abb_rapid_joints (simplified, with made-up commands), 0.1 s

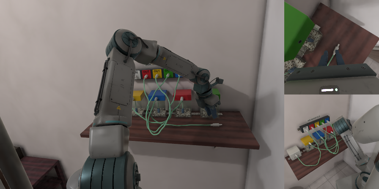R joints -34 42 -53 99 42 38 -3, 648 -65 62, 31 -17 -93, -53 -85 -2, 24. Torso joints 452. Camera -108 -260 459, 73 59 -33, 59 -80 -12
MoveAbsJ [-33.8,42.3,-52.9,99.4,41.5,37.8,-3.1], v10, fine, tool0;
g_MoveTo 24.5;
Set_torso [451.9];

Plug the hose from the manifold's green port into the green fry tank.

MoveAbsJ [-36.1,46.0,-57.4,97.0,41.0,41.7,8.4], v200, fine, tool0;
